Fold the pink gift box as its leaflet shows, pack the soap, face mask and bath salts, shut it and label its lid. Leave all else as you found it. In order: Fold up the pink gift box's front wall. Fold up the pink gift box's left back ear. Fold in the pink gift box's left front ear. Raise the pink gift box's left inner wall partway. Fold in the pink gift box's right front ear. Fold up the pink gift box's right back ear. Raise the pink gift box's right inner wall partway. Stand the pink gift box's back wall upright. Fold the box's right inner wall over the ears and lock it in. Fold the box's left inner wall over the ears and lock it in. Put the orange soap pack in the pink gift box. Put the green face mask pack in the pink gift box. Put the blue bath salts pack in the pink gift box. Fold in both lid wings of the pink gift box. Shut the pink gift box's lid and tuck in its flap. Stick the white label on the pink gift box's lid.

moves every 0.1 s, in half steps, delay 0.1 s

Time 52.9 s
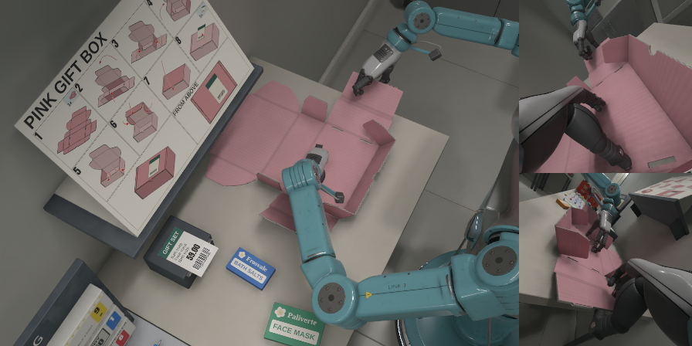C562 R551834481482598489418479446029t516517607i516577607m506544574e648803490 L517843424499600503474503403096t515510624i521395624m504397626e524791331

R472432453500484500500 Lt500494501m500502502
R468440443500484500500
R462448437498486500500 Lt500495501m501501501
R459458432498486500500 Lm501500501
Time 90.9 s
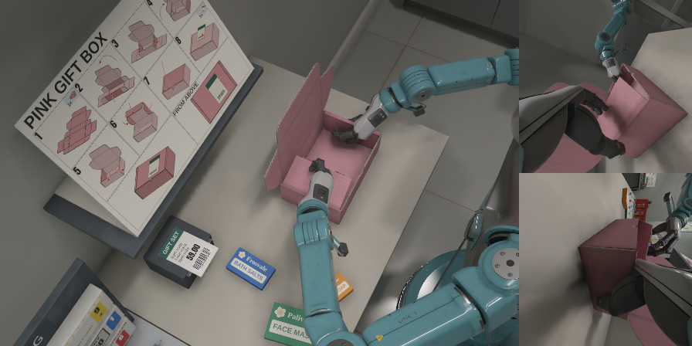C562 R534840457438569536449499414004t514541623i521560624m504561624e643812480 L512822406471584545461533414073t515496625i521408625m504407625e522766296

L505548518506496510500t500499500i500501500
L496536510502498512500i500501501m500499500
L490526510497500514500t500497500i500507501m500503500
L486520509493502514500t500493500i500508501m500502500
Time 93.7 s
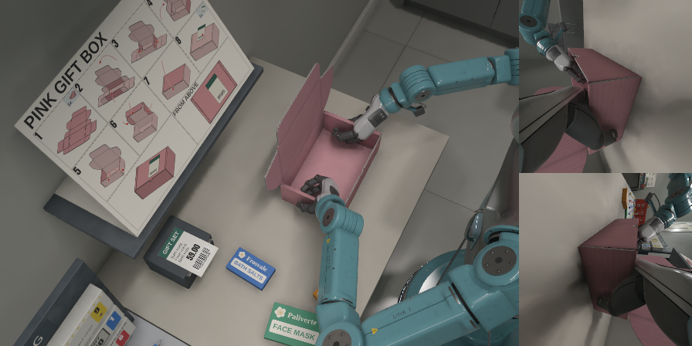C562 R534840457437569536449499414004t514541623i521560624m504561624e643812480 L508838407434571526455490411022t515470623i521432625m504433624e524784305

L496500498514500495500i500509498
L496502496516500495500t502490498i500510498m500502500
L496502496516500495500i500511497m500502500
L496502496516500495500t502487496i499514496m500504499
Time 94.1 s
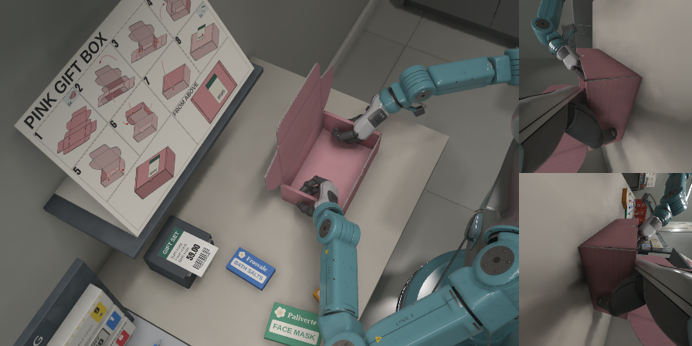C562 R534840457437569536449499414004t514541623i521560624m504561624e643812480 L508838407437570534455502411018t515467623i521433625m504435624e526786301

L496500496514500495500t502487496m500505499
L496500496510502496500t503485495i499516495m500507498
L496500498506500498500t503485495i499517495
Lt503484495m500508497
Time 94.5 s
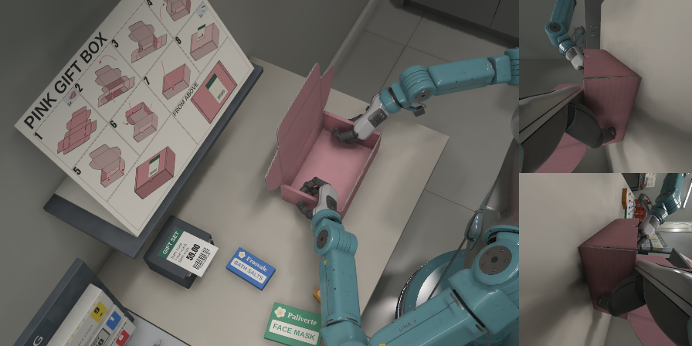C562 R534840457437569536449499414004t514541623i521560624m504561624e643812480 L508838407439568541454512412017t515466622i521433625m504435624e529787298

Lt504483494i499518495
L494502498t504482493i500518494m500509497
Lt504481493i500519494
hold
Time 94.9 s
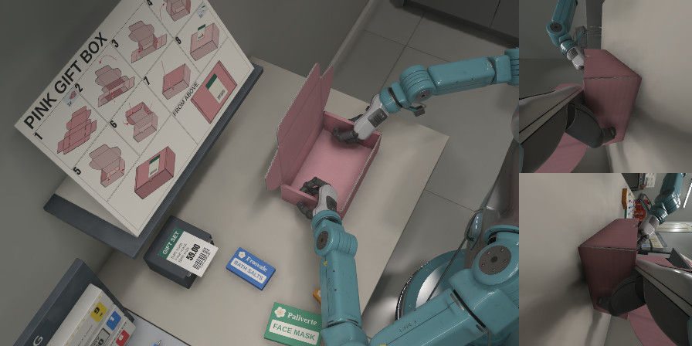C562 R534840457437569536449499414004t514541623i521560624m504561624e643812480 L508838406439568541455513412016t515466622i521434625m504435625e529787297

Lt504479492i499520493m500509496
L498502500500500500500
Lt504477491i498521492m500510496
hold
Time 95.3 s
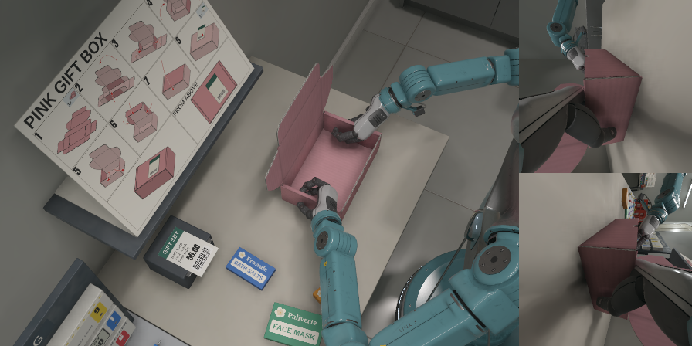C562 R534840457437569536449499414004t514541623i521560624m504561624e643812480 L508838406440568541455513412015t515466623i522435625m504436624e529787297

Lt505474489i498523491m501512495
Lt505473488
hold
L504500504t504474488m500510496
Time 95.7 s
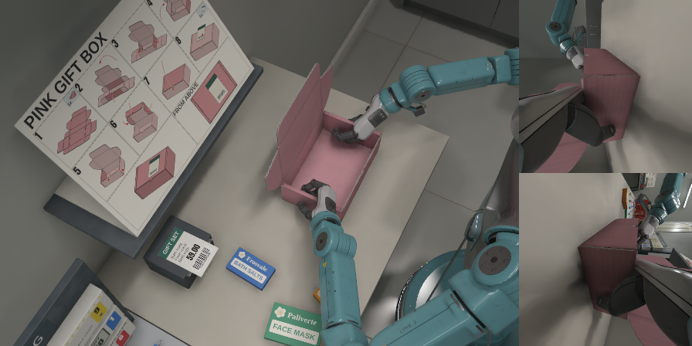C562 R534840457437569536449499414004t514541623i521560624m504561624e643812480 L507838406439568541455512412004t516461622i521444623m505441623e529787297

hold
Lt503483493i500510496m500506498
L502500504t501496498i500502499m501501499
L500498504t500501500i500499500m501499500
Lt500501500i499498500m500498500
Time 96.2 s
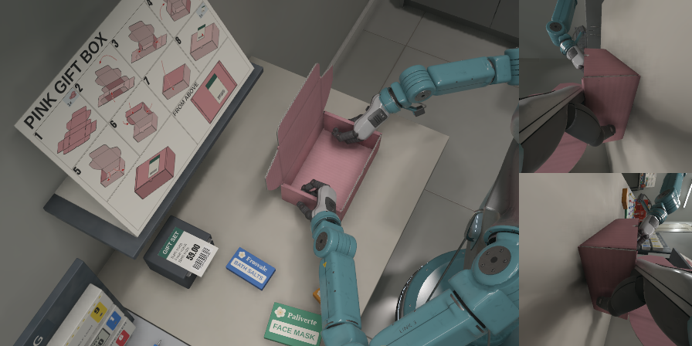C562 R534840457437569536449499414004t514541623i521560624m504561624e643812480 L507838406439568541455512412006t515463622i521443623m505441623e529787297

L500500502t500501500i500498500m500498500
Lt500501500i500498500m500497500
Lt500509501i500492501m500492501
Lt500514501i500490501m500491501
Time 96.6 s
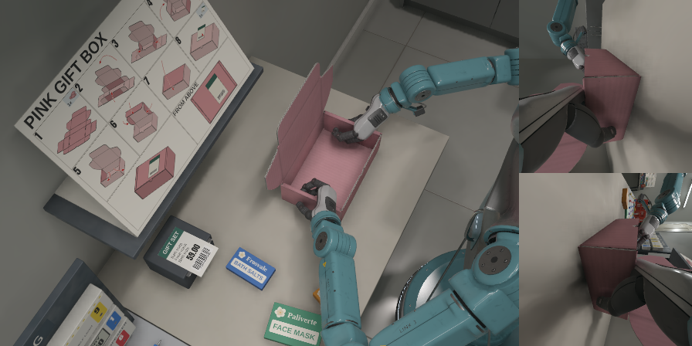C562 R534840457437569536449499414004t514541623i521560624m504561624e643812480 L508837406439568541455513412011t515465623i521440623m505438623e529787297

Lt500513501i500490501m500492501
Li500494501
Lt500503501i500496501m499498501
Lm499499501
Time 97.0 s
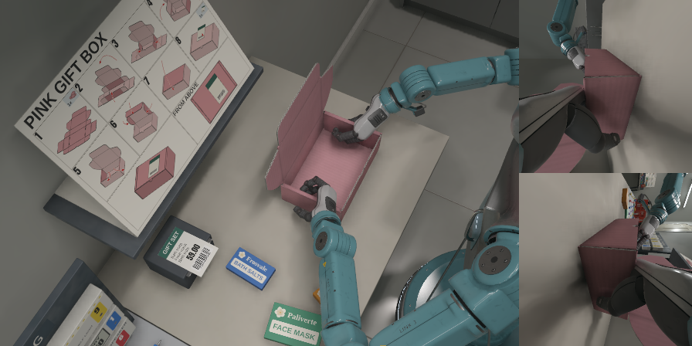C562 R534840457437569536449499414004t514541623i521560624m504561624e643812480 L508837406439568541455513412035t515479624i521429625m505429625e529787297

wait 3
L498500502
L500500504494500502500
L502500508482500505500
L504500512472498509500t500499500i500501500
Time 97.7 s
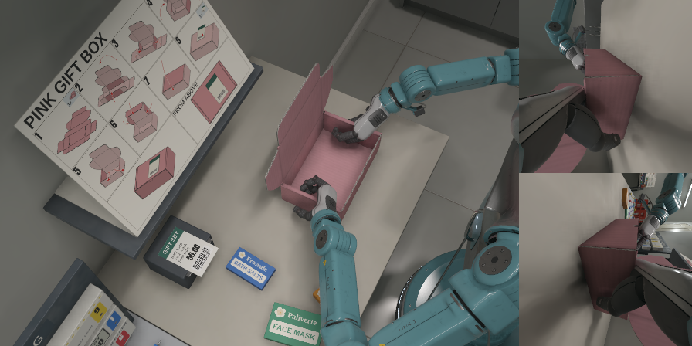C562 R534840457437569536449499414004t514541623i521560624m504561624e643812480 L508837406439569539455509411036t515479624i521428625m504428625e529787298

L505500514466498511500
L506502512464500511500m500501500
L506502512464500511500
L504502512472500509500t500499500
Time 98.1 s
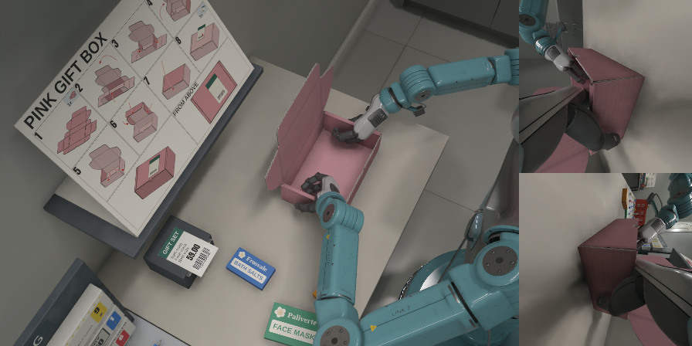C562 R534840457437569536449499414004t514541623i521560624m504561624e643812480 L509837408433571521455484412034t515478624i521429625m504429625e523784307

L500502506490500504500t501494499i500504499m500502499
L496502498506500498500t500496500i500503500m500503500
L496504494512500496500t501494499i500503500m500502500
L496504496514500497500t501487497i500507498m500504499
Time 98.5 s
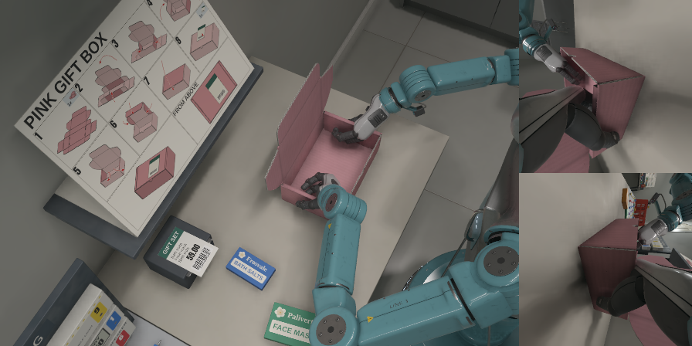C562 R534840457437569536449499414004t514541623i521560624m504561624e643812480 L509837408432571517456478413028t515475624i521432625m504431625e522783311

L498504496514500495500t502475492i500516495m501509497
L498504496512502496500t503471489i499518494m501510496
L500502500508502498500t503477491i499512496m500507498
Lt503483494i500505499m500504500
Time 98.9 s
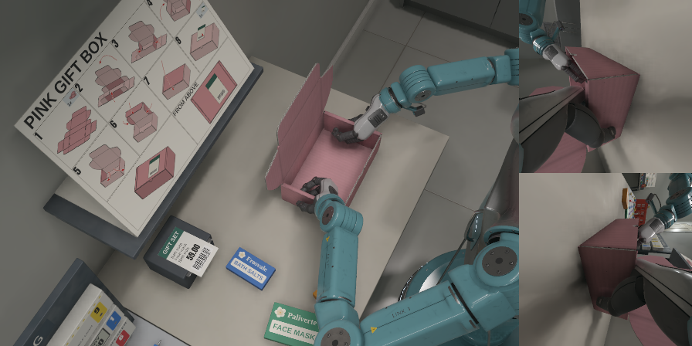C562 R534840457437569536449499414004t514541623i521560624m504561624e643812480 L507838407433570523455487412007t515464622i520444622m505440622e524784306

L506500506504500496500t502488496i500503499m500500501
L506502504508500496500t503483493i500507498m500501500
L504502502512502494500t503482493
L502500502514502495500t504477490i500510496m500503499
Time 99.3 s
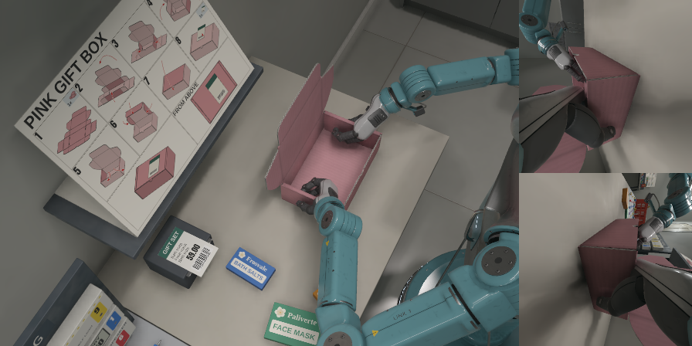C562 R534840457438569536449499414004t514541623i521560624m504561624e643812480 L507838407434570526455492411006t514464622i520444622m504442622e525784304

L502500500516502493500t505475489i500512495m500504499
L502500500516500493500t505472487i499516493m500507498
L500500500516500495500
L500500500516502495500i499517492m500508497
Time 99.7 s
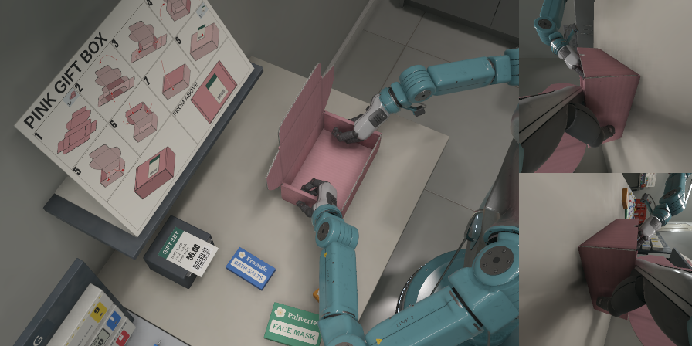C562 R534840457437569536449499414004t514541623i521560624m504561624e643812480 L507838406437570535455504411004t513462622i519444623m504442623e527785300

L500500500512502496500t507472487i502518493
L498500500508500498500
hold
hold
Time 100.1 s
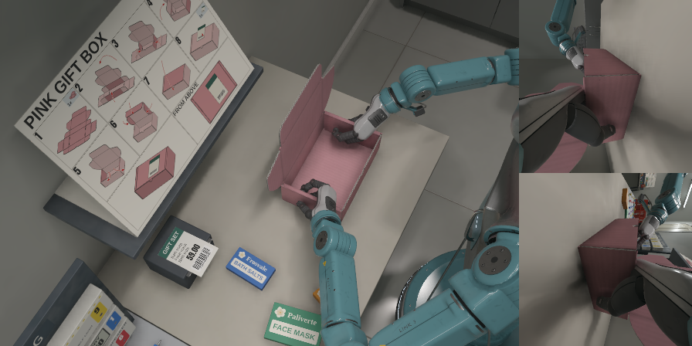C562 R534840457437569536449499414004t514541623i521560624m504561624e643812480 L507837406439568541455512412003t516462622i528446623m504442623e529787297

hold
Rt503518492i499492497m501495498 L500508500496502502500t503474488i491514493m501507497
Rt503514494i499494498m501497498 L500512502492502506500t502481492i492510495m501505498
Rt502512496i500496499m500498499 L498516502490502508500t502486495i493508496m501503499
Rt502510497i500498499 L498516504490502510500t504490497i498506497m500503499
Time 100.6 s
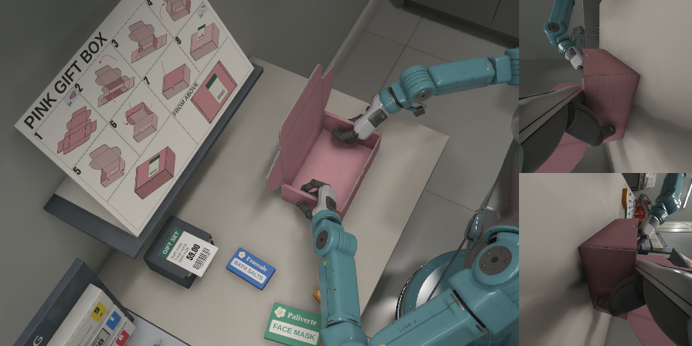C562 R534840457437569536449499414005t514541623i521560624m504561624e643812480 L508838406438568540454509412004t514462622i522444624m504442624e529787298

Rt502508498i500498500m500498500 L496520504490502508500t504492498i499505498m500502499
Rt502507498i500499500m500499500 L496522504492502506500t505493499i500503499m500501500
Rt502506498 L494524502t505494498
Ri500499500 L496526500496500502500t504494499m500499501
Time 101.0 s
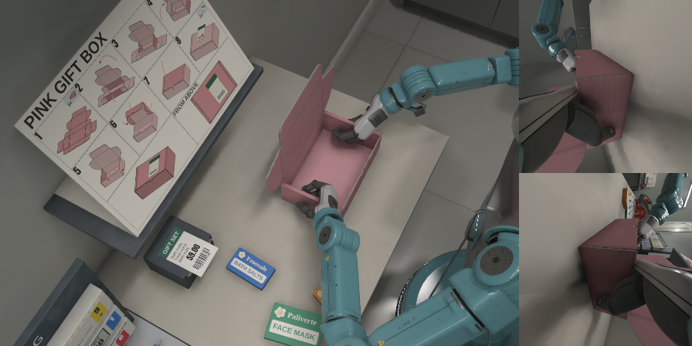C562 R534840457437569537449499414006t514540623i521561624m504562625e643812480 L508839407435566537452502412005t514464623i520444623m504443623e528787300

Rt501505498 L496530500t501494498i500501500
L494532500i501500500
Rt501506498 Lt502494498
hold
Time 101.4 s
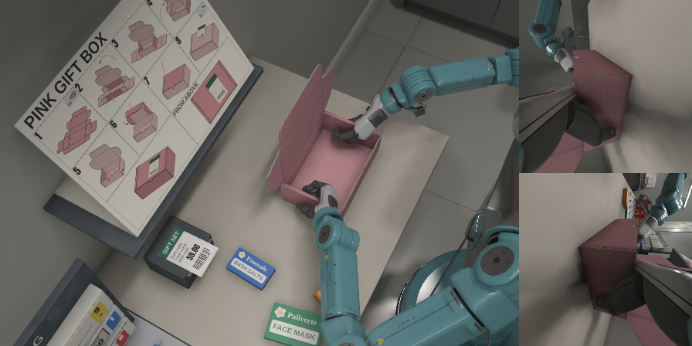C562 R534840457437569537449499414007t514540623i521561625m504562625e643812480 L508840407436567536452501412007t513465623i521444624m504442624e528787300

Lm500499500
Li499500500
Lt502496499
Lt501499500i500500501m500501500
L494524500t500501500i501500500m500501500
L494520500t500501500i501499500m500499500
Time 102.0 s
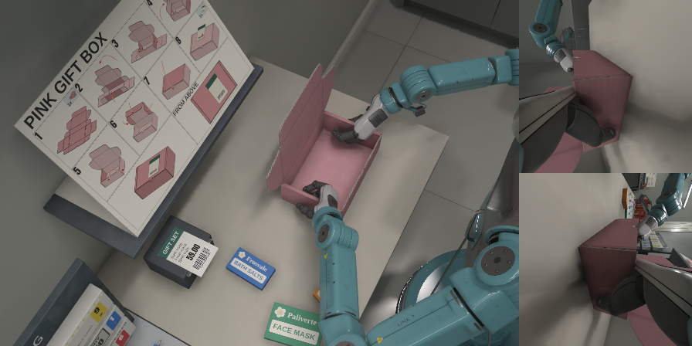C562 R534840457437569537449499414007t514540623i521561625m504562625e643812480 L508840407437569535452501412009t513466624i521443624m504442624e527786301

Lt500502500i500498500m500497500
L492516500t500502500i500496500m500496500
Rt501504499 L494512500t501506500i500493500m500493500
R502524500t500501500i500499500m500499500 L496498498t502512500i500486501m500488501
R500524500t500499500i500501500m500501500 L500476496t502514500i500484501m500486501
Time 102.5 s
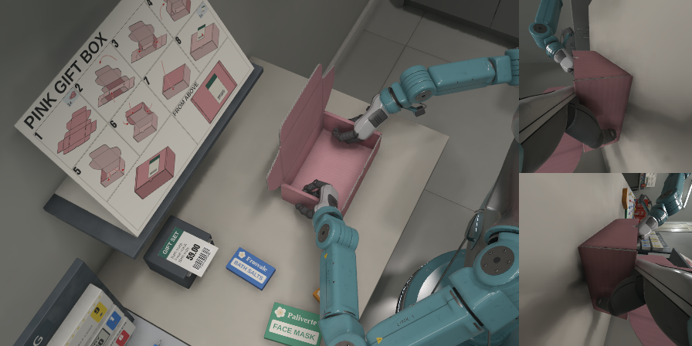C562 R534840457437569536449499414007t514540623i521561625m504562625e643812480 L508840407436569536452501412016t513469624i521440624m504438624e527786301

R500522498t500499500i500502500m500502500 L508442494t501511501m500489501
R500520498t500498500i500503500m500503500 L516416489502500502500t501501500i500498500m500499500
R498520496t500498500i500503500m500503500 L519408483496504496500t500503500i500497500m500497500
R498516496t500493500i500506500m500506500 L519414473490508490500t501501500m500498500e481420477
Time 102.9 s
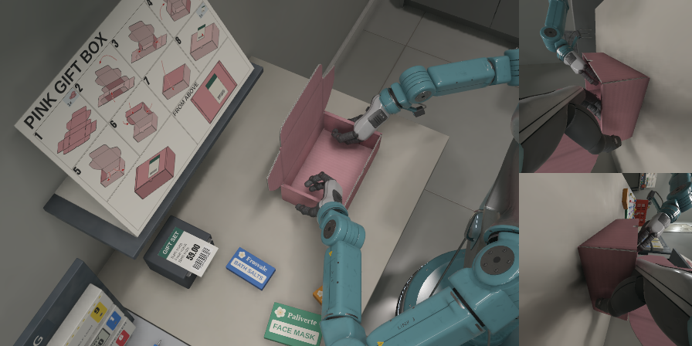C562 R534840457437569536449499414011t514537624i521563625m504563625e643813480 L510829405435567536452500412043t514482624i521425625m504425625e526782297

R502502496t501483500i500512501m500511501 L516442449481512481500t500508500i500492500m500492500e489406466
R504488498t502476500i500515501m500514501 L511472426475516473500t500511500i500489500m500489500
R508462494t501484500i500510500m500509500 L510492408473518469500t500505500i500496500m500496500
R516430491t500493500i500504500m500503500 L512510396471520465500t500507500i500494500m500494500
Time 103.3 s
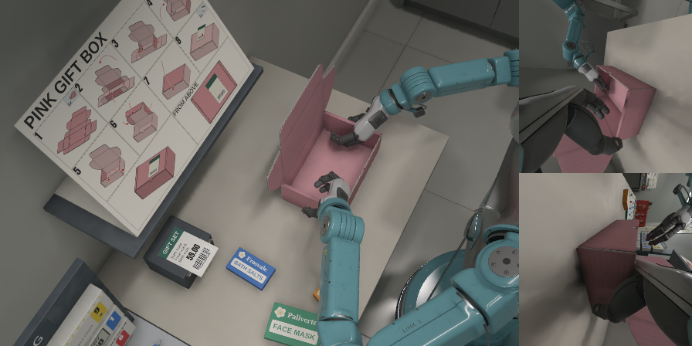C562 R534839456436568537449500414036t515523624i521574625m504574625e643813479 L514817395447578532445496417054t515487624i521419625m504418625e525765290

R522412491498502500500 L514522390469520463500t500502500i500498500m500498500
R524408493492506494500m500501500 L514532390467522463500t500508500i500492500m500492500
R530422507481512483500t500496500i500504500m500505500 L516538395467522463500t500503500i500497500m500497500
R539444530465520471500i500505500m500506500 L518542403469522463500t500507500i500493500m500493500
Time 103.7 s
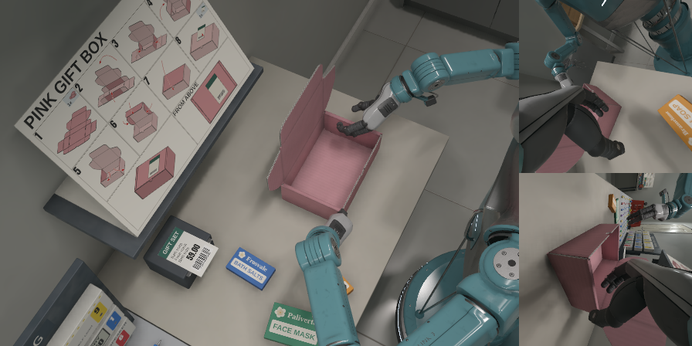C562 R538822454438569537448499415047t515515624i521578625m504577625e642810483 L519821372473594519432495427065t515493624i522413625m504413625e531759280

R550464552455526464500t500495500 L515540423473518467500t500510500i500490500m500490500
R558476566453530462500t500494500i500506500m500506500e523470533 L510532446479514475500t500513500i499490501m500487500
R561482570455530462500t500496500i500504500m500504500e531470529 L505520468487508485500
R561482570455528462500t500494500i500506500m500506500e531468527 L503510486i500496500
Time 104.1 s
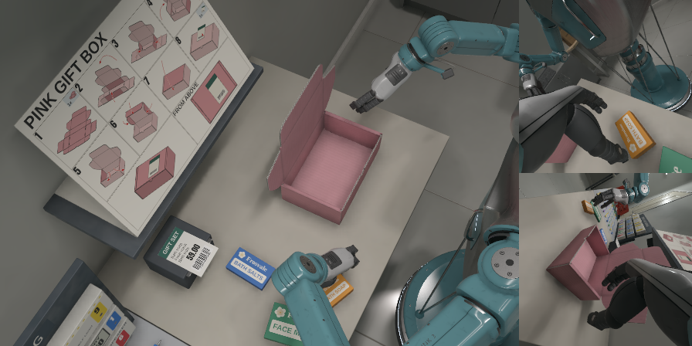C562 R549813463462590523432490427058t515510624i521583625m504584625e643803490 L523828355497600504422500438088t515505624i521401625m504402626e532760279

R552482562459524466500
R540486548467520473500 L500502500498500500500
R525492529479514481500
R512498512
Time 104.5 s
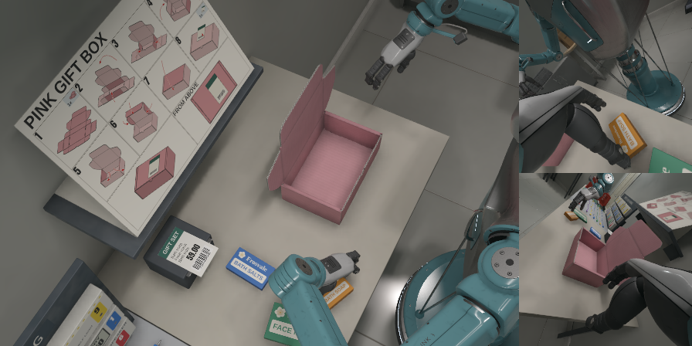C562 R562810475488599499418489444069t515505624i521589625m504589625e649797495 L523829353499600501421500439096t515509624i521397625m504397625e532760280

R502500504498502498500
hold
hold
hold
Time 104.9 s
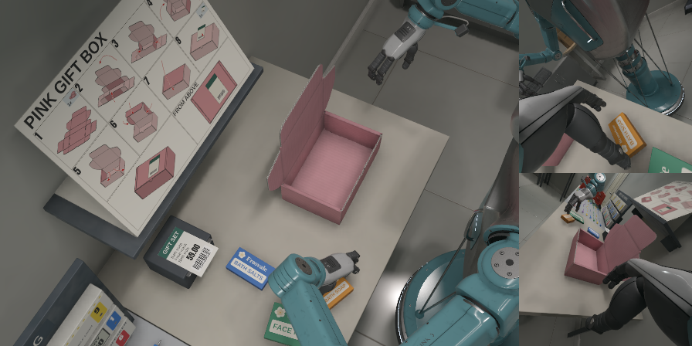C562 R563810477491600496416490447069t515505624i521589625m504589625e649796495 L523830353499600501421500439096t515509624i521397625m504397625e531761280

hold
R502500498 L502500500
hold
hold
hold
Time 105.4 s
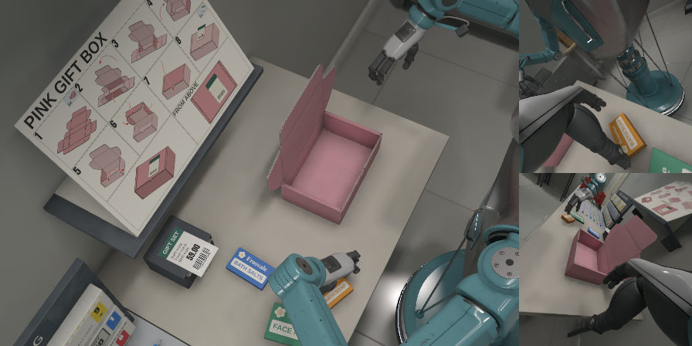C562 R563809477491600496416490447069t515505624i521589625m504589625e649796495 L524829353499600501421500439096t515509624i521397625m504397625e531760280

L500530498
L500558498500498500500t500496500i500501500m500503500
L500558498i500503500m500504500
L500542500t500495500i500504500m500505500
